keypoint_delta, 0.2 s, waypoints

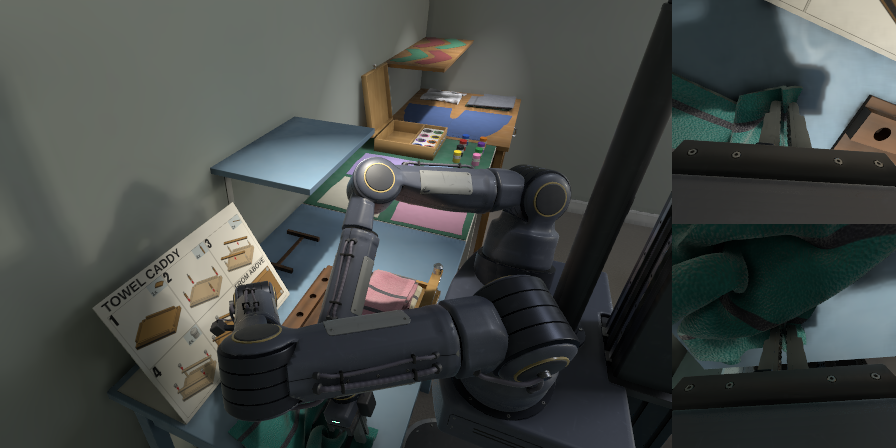R 48 777 457, 25 96 -11, 40 0 92, 5. L -156 779 593, 0 100 1, 15 -1 99, 7. Base. Camera 794, 0 54 84, 100 0 0

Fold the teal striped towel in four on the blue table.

R501501500497500495501500503 L499501499502500502500500493 B500500500
